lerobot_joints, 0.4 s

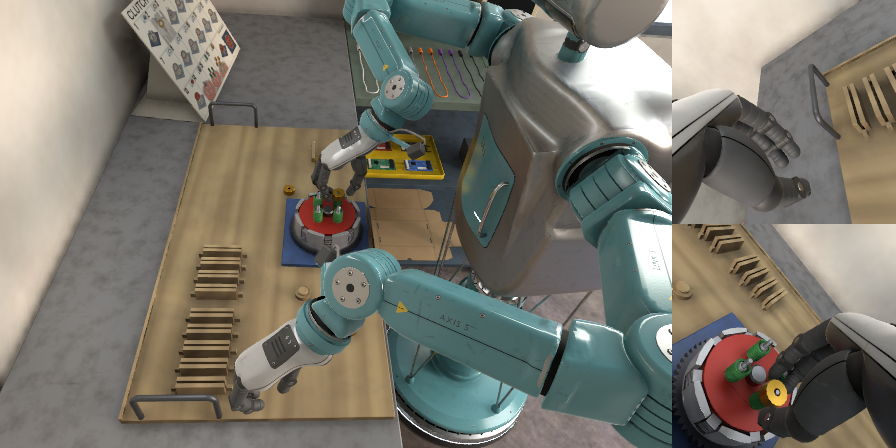R joints 109 12 -99 118 60 -87 101, 429 23 962, -2 -3 -100, 99 15 -2, 25, tips 13 25 124, 24 67 125, 6 63 124. L joints 128 71 -123 108 62 -65 69, 537 419 971, 0 0 -100, -91 -42 0, 21, tips 15 -29 125, 23 -64 126, 7 -65 126. Torso joints 262. Base. Camera 508 676 1552, -8 -69 -72, -100 4 8
{"right_j1.pos": 109.3, "right_j2.pos": 11.7, "right_j3.pos": -99.0, "right_j4.pos": 118.2, "right_j5.pos": 60.0, "right_j6.pos": -86.5, "right_j7.pos": 100.8, "right_grip.pos": 26, "right_thumb_x.pos": 13.0, "right_thumb_y.pos": 24.9, "right_thumb_z.pos": 124.1, "right_index_x.pos": 24.0, "right_index_y.pos": 67.4, "right_index_z.pos": 125.5, "right_middle_x.pos": 5.9, "right_middle_y.pos": 62.6, "right_middle_z.pos": 124.0, "left_j1.pos": 127.8, "left_j2.pos": 71.2, "left_j3.pos": -123.2, "left_j4.pos": 108.3, "left_j5.pos": 61.8, "left_j6.pos": -64.8, "left_j7.pos": 69.1, "left_grip.pos": 22, "left_thumb_x.pos": 15.1, "left_thumb_y.pos": -28.7, "left_thumb_z.pos": 124.8, "left_index_x.pos": 23.4, "left_index_y.pos": -64.4, "left_index_z.pos": 125.8, "left_middle_x.pos": 6.9, "left_middle_y.pos": -64.7, "left_middle_z.pos": 125.6, "t1.pos": 262.3, "forward.pos": 0.0, "left.pos": 0.0, "turn_left.pos": 0.0}

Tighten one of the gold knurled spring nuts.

{"right_j1.pos": 110.0, "right_j2.pos": 24.8, "right_j3.pos": -101.2, "right_j4.pos": 116.6, "right_j5.pos": 71.7, "right_j6.pos": -52.1, "right_j7.pos": 44.3, "right_grip.pos": 27, "right_thumb_x.pos": 13.5, "right_thumb_y.pos": 25.8, "right_thumb_z.pos": 124.2, "right_index_x.pos": 24.0, "right_index_y.pos": 67.5, "right_index_z.pos": 125.4, "right_middle_x.pos": 7.0, "right_middle_y.pos": 67.8, "right_middle_z.pos": 125.0, "left_j1.pos": 128.1, "left_j2.pos": 71.3, "left_j3.pos": -123.1, "left_j4.pos": 108.4, "left_j5.pos": 61.9, "left_j6.pos": -65.1, "left_j7.pos": 68.9, "left_grip.pos": 22, "left_thumb_x.pos": 15.1, "left_thumb_y.pos": -28.9, "left_thumb_z.pos": 124.8, "left_index_x.pos": 23.4, "left_index_y.pos": -64.4, "left_index_z.pos": 125.8, "left_middle_x.pos": 6.9, "left_middle_y.pos": -63.9, "left_middle_z.pos": 125.5, "t1.pos": 260.8, "forward.pos": 0.0, "left.pos": 0.0, "turn_left.pos": 0.0}
